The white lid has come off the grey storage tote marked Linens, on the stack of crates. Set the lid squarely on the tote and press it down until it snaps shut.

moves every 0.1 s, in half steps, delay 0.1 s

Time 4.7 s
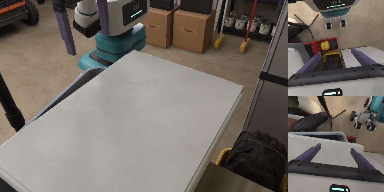C540 R458586413500600500554500584128e451544483 L528586511500600500554500584128e515546580

hold
R524506499497498500500e522504508
R559516496493494497500e545506518
R588522496488490496500e554510525
R598524496487488497500e560516528
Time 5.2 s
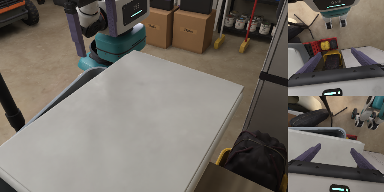C540 R467588412502600496551503586128e456544485 L528586511500600500554500584128e515545580

R601526496487488497500
R603526496487488494500
R602526497487488494500
R601526496487488494500
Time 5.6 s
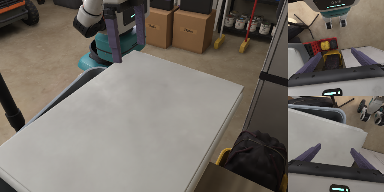C540 R489594412505599486543510590128e468548491 L528586511500600500554500584128e515546580

R602526495487488494500
R603524496487488494500e532520511
R603524496487490494500e531520507
R602524495487490494500e533524503
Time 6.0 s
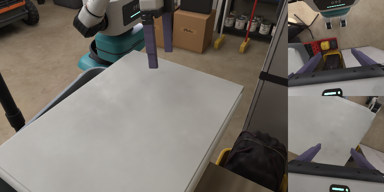C540 R509599411509597478537517591128e477553494 L528586511500600500554500584128e515546580

R601526496487488494500e534528502
R602524497487488494500e532530498
R592522497491490495500
R577520497495496496500
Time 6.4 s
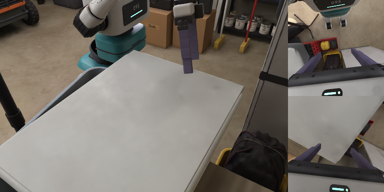C540 R534605410515594468529526592128e484559493 L528586511500600500554500584128e515546580

R547514499
R520504501
hold
hold
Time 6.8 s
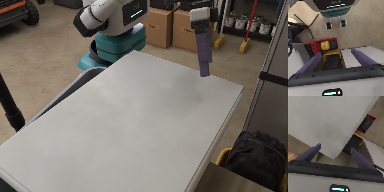C540 R543608410516593468528527592128e488565489 L528586511500600500554500584128e515546580

R497504497
R495526491
R491548482
R488542480
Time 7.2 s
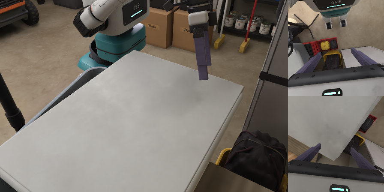C540 R542610409516593468529527592128e489565490 L528586511500600500554500584128e515546580

R481520485
R463506488500498500500
R448500494500494500500
R440498495499492502500
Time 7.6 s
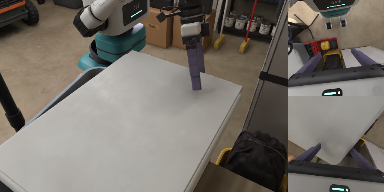C540 R536616405517593468527527592128e488564491 L528586511500600500554500584128e515546580

R440496495499492502500
R441496496500494500500
R441498496500494500500
R441498496502492501500
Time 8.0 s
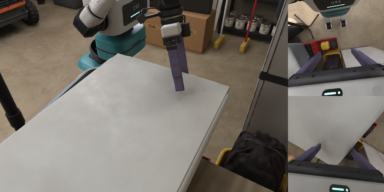C540 R525615405519593468523527594128e483558495 L528586511500600500554500584128e515546580

R441500496500492503500
R441500496499492502500
R446498497500494500500
R467498497
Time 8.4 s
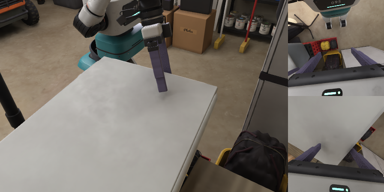C540 R510615404521593470516527595128e478553497 L528586511500600500554500584128e515546580

R488500498
hold
hold
R490498497500498500500
